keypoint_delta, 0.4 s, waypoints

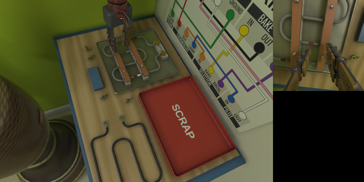R -39 557 497, -1 100 0, -84 -1 -54, 38. Camera 651, 6 89 44, 100 -7 0

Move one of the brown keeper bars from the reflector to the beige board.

R575504484508499491498501510
